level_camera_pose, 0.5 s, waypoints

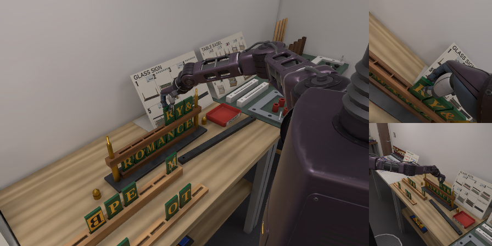R -71 529 849, -4 100 3, -75 -6 66, 3, tips 13 31 105, 19 47 106, 5 47 105, -8 36 47, -18 35 43. Base. Camera 729, -1 58 82, 100 1 0
R482632462496600503425494566003t500500500i500500500m500500500r500500500l500500500 B500500500

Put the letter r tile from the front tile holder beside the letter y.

R483633463497600504425495566000t500511497i500495498m500495498r500499501l500499500
